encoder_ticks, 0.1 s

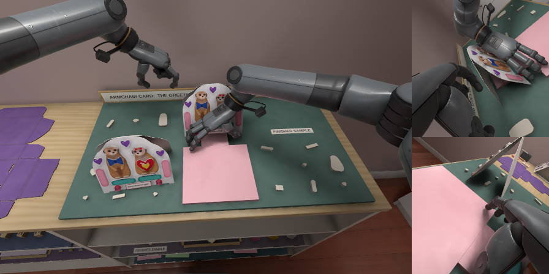R joints 74 45 -80 83 125 -62 -64, 535 -34 24, -14 -1 -99, -27 96 3, 96, tips 17 -37 106, 32 129 107, 6 131 107, -21 131 104. L joints 82 61 -73 85 120 -60 -51, 645 139 175, 9 1 -100, -12 99 0, 38, tips 17 -9 116, 27 -84 117, 6 -44 74, -13 -40 67. Torso joints 655. Base. Camera 127 1 555, 63 0 -78, -1 -100 0
2893,2555,1136,2995,3472,1338,1319,96,17,-37,106,32,129,107,6,131,107,-21,131,104,2978,2742,1219,3012,3414,1360,1470,38,17,-9,116,27,-84,117,6,-44,74,-13,-40,67,655,0,0,2048

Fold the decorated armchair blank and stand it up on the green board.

2893,2553,1136,2992,3473,1337,1317,96,16,-38,106,32,129,107,6,131,107,-21,130,104,2941,2864,1232,3165,3421,1383,1493,39,17,-9,116,27,-85,117,6,-44,75,-13,-40,66,656,0,0,2048
